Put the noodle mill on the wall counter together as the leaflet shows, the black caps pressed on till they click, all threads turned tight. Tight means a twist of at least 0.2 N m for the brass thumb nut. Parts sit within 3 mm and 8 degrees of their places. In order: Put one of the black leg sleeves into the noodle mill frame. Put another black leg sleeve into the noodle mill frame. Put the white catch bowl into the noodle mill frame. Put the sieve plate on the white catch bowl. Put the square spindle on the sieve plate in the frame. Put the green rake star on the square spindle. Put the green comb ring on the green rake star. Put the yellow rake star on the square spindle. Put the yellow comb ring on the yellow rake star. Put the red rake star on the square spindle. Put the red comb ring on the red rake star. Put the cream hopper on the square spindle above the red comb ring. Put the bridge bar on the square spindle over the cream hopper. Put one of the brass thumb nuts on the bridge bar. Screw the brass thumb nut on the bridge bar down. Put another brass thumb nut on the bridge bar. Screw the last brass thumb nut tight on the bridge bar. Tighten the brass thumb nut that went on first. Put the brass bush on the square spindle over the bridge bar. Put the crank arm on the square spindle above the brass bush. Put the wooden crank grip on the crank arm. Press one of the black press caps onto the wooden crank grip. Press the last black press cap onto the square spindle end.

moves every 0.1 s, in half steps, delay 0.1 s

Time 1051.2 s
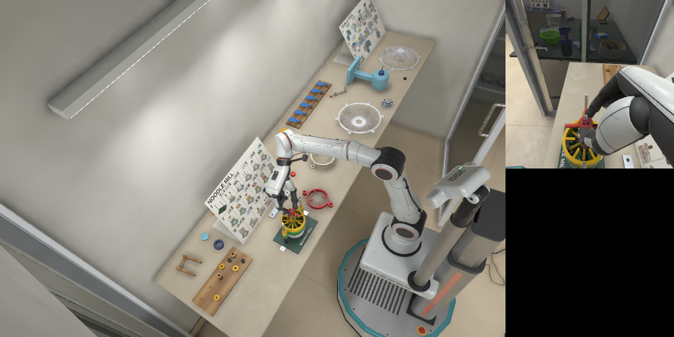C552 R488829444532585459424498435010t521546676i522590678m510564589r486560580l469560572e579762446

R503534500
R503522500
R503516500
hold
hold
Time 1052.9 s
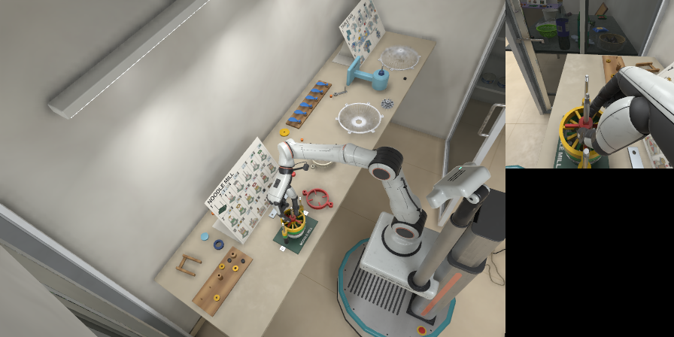C552 R488842444532585459422498437011t521545676i521591678m510564589r486561579l469560572e578763447

Rt500498500i500502500
Rt500498500i500502500
Rt500493500i500506500m500499502r500500502l500499502
Rt500492500m500500503r500499502
Rm500497511r500498508l501497507
Rm499497511r500498506l502496506
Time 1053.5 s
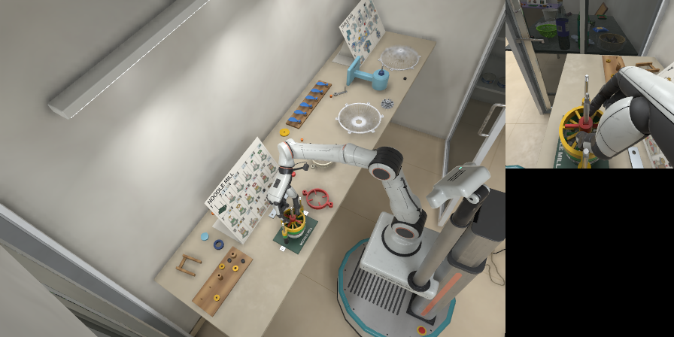C552 R488842444532585459422498437022t521537676i521597678m510563591r486559582l468559574e578763447

Rm499499510l501498507
Rm500500503r500500503l501499506
Rm500501503r500500503l500501504
Rm500501503r500500503l501500502
Rr500500503
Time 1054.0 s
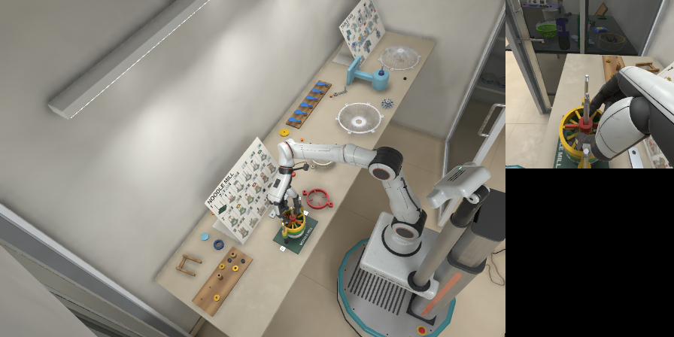C552 R488842444532585459422498437023t521535676i522599678m509561603r486558590l469556584e578763447

R501496501r500500503
R496486510
R489470517t500495500i499503500
R485444522500498500500t500490500i499509500
R486422520501494501500t500485500i500514500
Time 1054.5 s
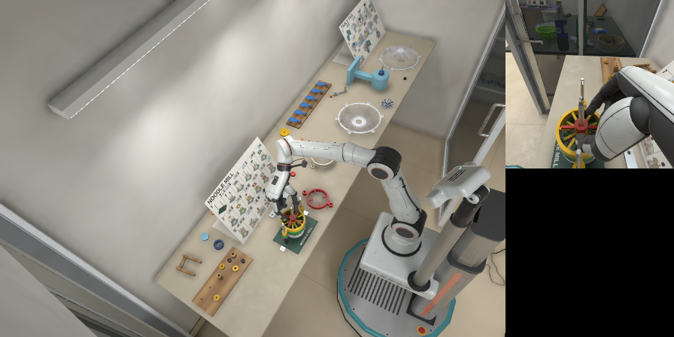C552 R486838446532585459423498437027t521533676i521600678m509562605r486557593l470555584e577764448

R493404516503490503500t500483500i500517500
R507398513503486503500t500482500i500517500
R527414526504478504500t500482500i500517500
R543442544506468506500t500483500i500517500
R554472557504464507500t500485501i500516500
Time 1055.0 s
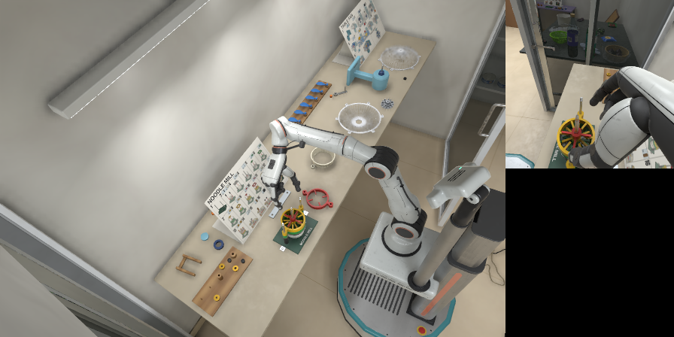C552 R488815453533588467432498426067t521506676i521627678m509562605r486557593l470555584e575765450

R558492561504464507500t500489500
R558512561506464506500
R557528559507462507500
R552552553506464506500
R548574546506466506500
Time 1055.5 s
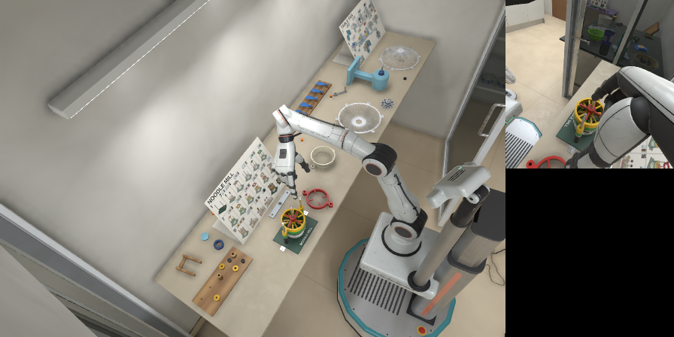C552 R502817470532593483460497408087t521493676i521641678m509562605r486557593l470555584e574767454

R536594535504470504500
R529604525503476503500
R523608519502480504500
R520604517503482506500
R517594514503484506500
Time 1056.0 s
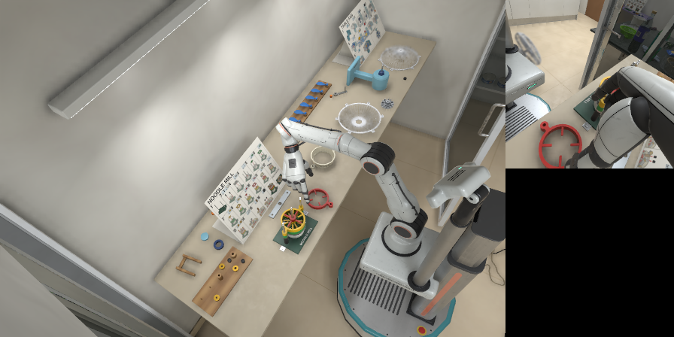C552 R510844479530595493483498402087t521493676i521640678m509562605r486557593l470555584e573768457

R514584511503484506500
R513562510502488504500
R510538504502494504500
R506518503
R503504500501498501500
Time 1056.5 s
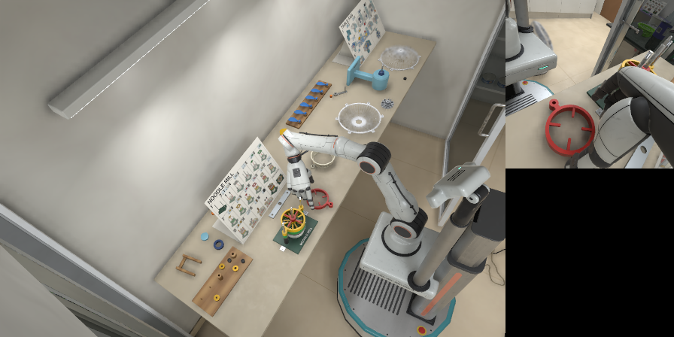C552 R513862482528596498493500400087t521493676i521640678m509562605r486557593l470555584e570770459

hold
hold
hold
R516508498
R527518498
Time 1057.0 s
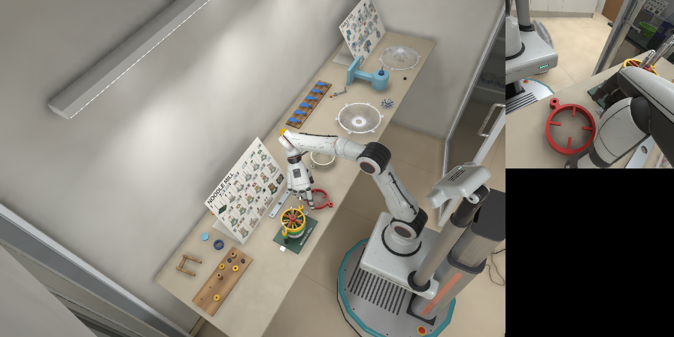C552 R513862482527596498494500400087t521493676i521640678m509562605r486557593l470555584e570770459

R530528498
R524534498
R516532498
R507524498
R503514500
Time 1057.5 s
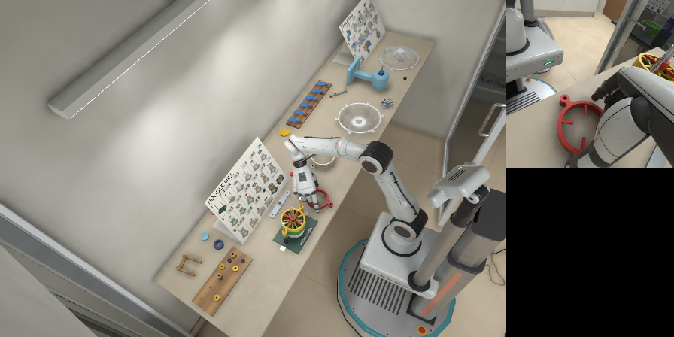C552 R518871482528596498494500400087t521493676i521640678m509562605r486557593l470555584e572769459

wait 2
Rt500503500i500497500
Rt500506500i500495500
hold
Rt500505500i500496500
Rt500505500i500496500
Rt500505500i500496500
Rt500505500i500496500
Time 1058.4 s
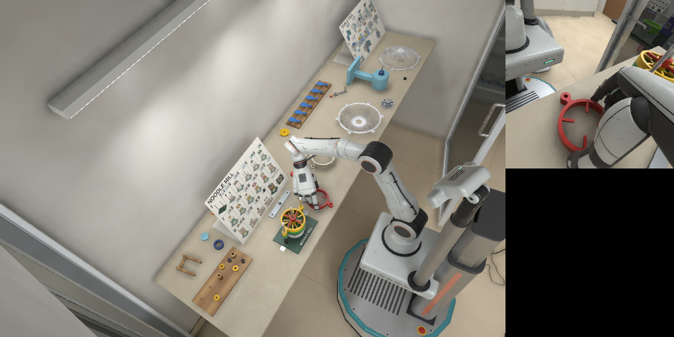C552 R518872482527596498494500400073t521502677i521632678m509562605r486557593l470555584e572769459

Rt500505500i500496500
Rt500503500i500497500
Rt501510501i501491501m500500497r500500497l500501498
Rt501517501i501484501m500500495r500500496l501500496
Rt501518500i501482501r500500496l501501496
Rt501519500i501481501m500500495r500500496l501501496
Rm500500496r499500496l501501496
Rm500500496r499501496l500501497
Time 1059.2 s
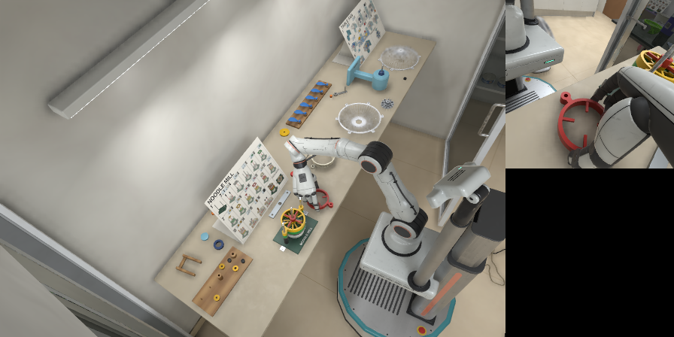C552 R518872482527596498494500400069t521506677i522630678m509562600r486557588l470557580e572769459

Rm500500496r500501496l500501497
Rm500500496r500501496l500501497
R501496499m500500496r500501496l500501497
R501482499500502500500m500501496l500501497
R501464499r499502498
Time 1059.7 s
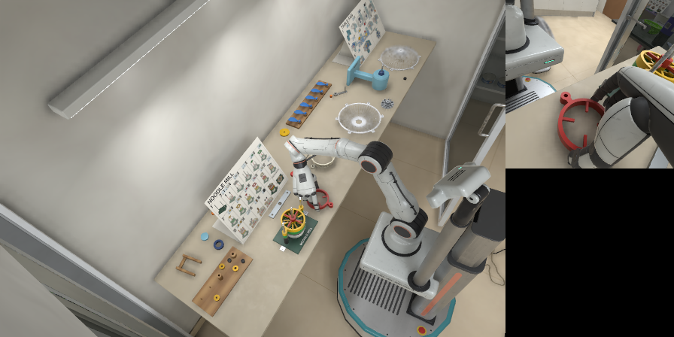C552 R518872482528596498494500400069t522506677i522630678m509562593r486558582l470558574e572769459

R500440497500508500500
R498420496500514500500m500501499r499502499
R497404494500520500500
R494396492500524500500
R494396492500524500500
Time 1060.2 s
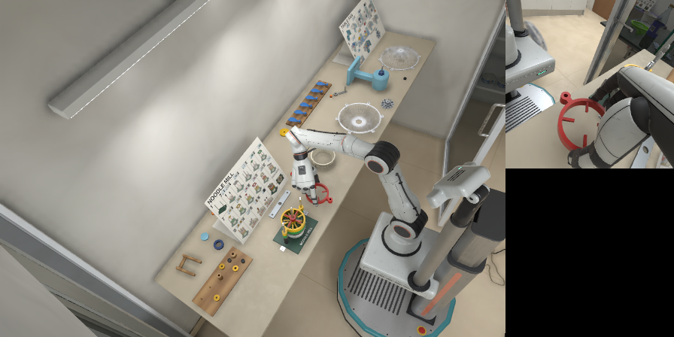C552 R518854481527596495483500401070t522506677i522630678m509564590r485561580l469559572e578765455

R494394492499526499500
R493394490499528499500
R493398487499530499500
R488408480499532499500
R484426476500534500500
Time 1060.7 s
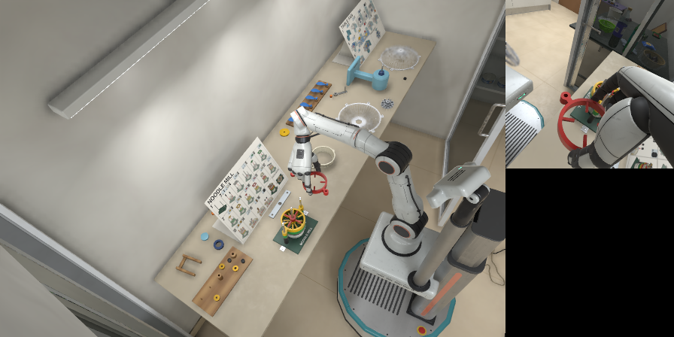C552 R515826478525596489459500409070t522506677i522630678m509564589r485561580l469559572e586761450

R480446472500536500500
R479466469500536500500
R477482467500536500500
R474492464500536503500
R474498464500536503500
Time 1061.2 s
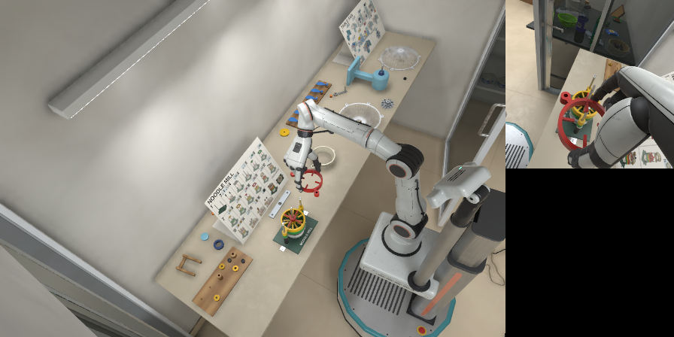C552 R509813470521596481431500427070t522506677i522630678m509564589r485561580l469559572e593758443

R474498464500536503500
R474500464500536503500
R474502461500536503500
R474502461500536503500
R474502464502536504500
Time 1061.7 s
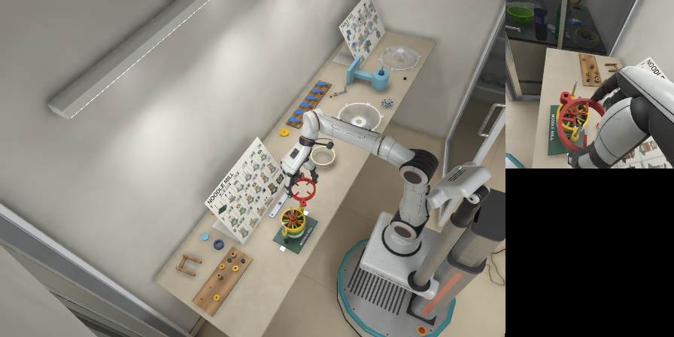C552 R501812459514596474411500454070t522506677i522630678m509564589r485561580l469559572e602756434

R474502464503538503500
R475502462501536501500
R475504462501536501500
R475508462503536503500
R477516467502532504500
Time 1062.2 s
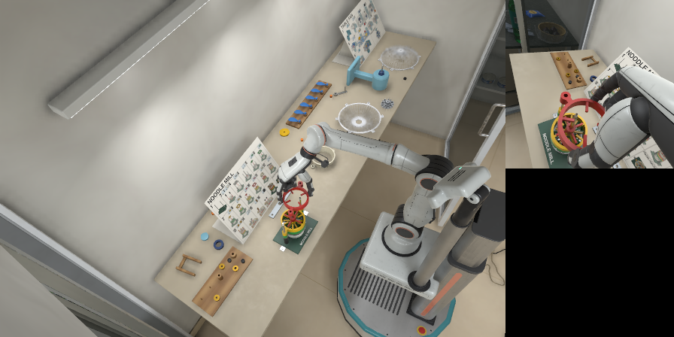C552 R494813449505596472401501486070t522506677i522630678m509564589r485561580l469559572e613756427

R480526472500528503500
R488532483500518503500
R496532493
R501520499
hold
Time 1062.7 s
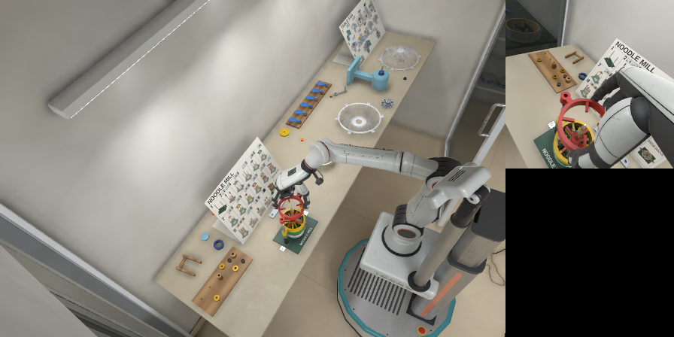C552 R489820443498596471400500507070t522506677i522630678m509564589r485561580l469559572e619756425

hold
hold
hold
hold
R503506503501500499500
R503514503
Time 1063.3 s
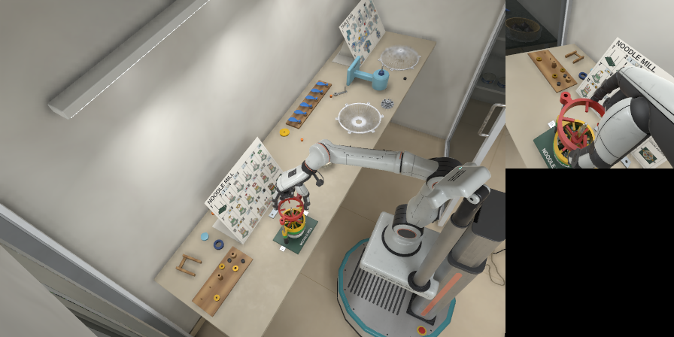C552 R489821443498596472400500507070t522506677i522630678m509564589r485561580l469559572e619757425

R503518503
R503516503
R501516501
R501516501
R501514501
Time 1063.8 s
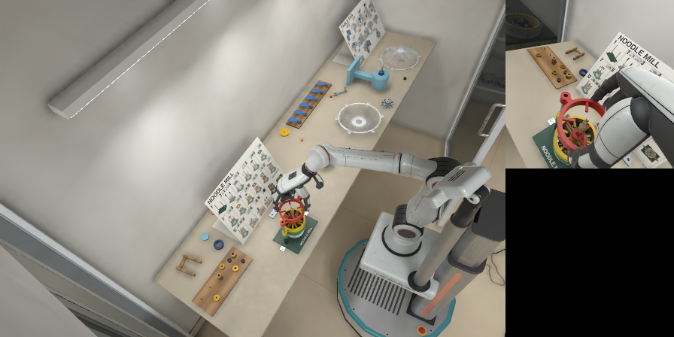C552 R489826443498596472400500507070t522506677i522630678m509564589r485561580l469559572e619756426

R501512501
hold
hold
R501506499
R501502499
R501502501
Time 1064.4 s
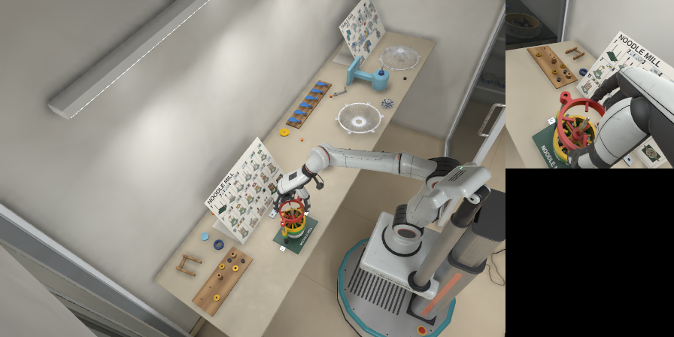C552 R489826443498596472400500506070t522506677i522630678m509564589r485561580l469559572e618756426

hold
hold
R500496503500498500500
hold
R500498500500498500500
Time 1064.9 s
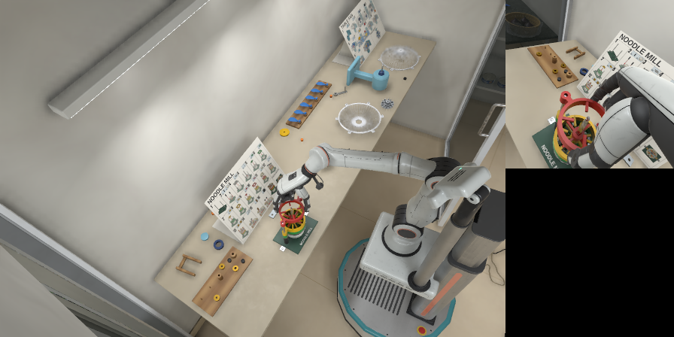C552 R489827443499596472400500506070t523505677i522630678m509564589r485561580l469559572e618756426

hold
R500498500500500500500
R501498499500502500500
R501498499500504500500t499518500r500501499
R503500500
R504500501500504500500
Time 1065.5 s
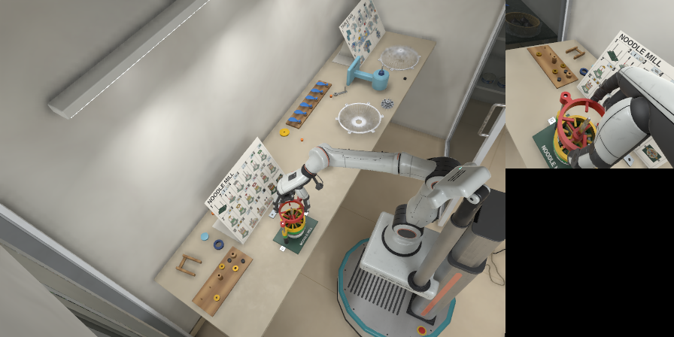C552 R489827443499596472400501507070t522506677i522630678m509564589r485561580l469559572e618756426

R504498501
hold
hold
R503500503
R503500503500498500500
